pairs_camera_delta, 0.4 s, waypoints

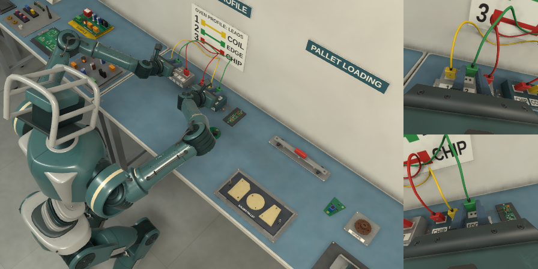R 68 -181 1680, 62 -28 73, 73 55 -41, 23. L -109 -317 1776, 61 -26 75, 73 56 -40, 23. Base. Camera 2168, 2 -60 -80

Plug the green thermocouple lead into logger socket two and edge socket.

R: position x=+0 y=+4 z=+9 grip=-23 | L: position x=+2 y=+7 z=+10 rotation rx=-0.3 ry=-0.7 rz=+0.4 grip=-23 | base forward=+0 left=+1 turn_left=+0.0
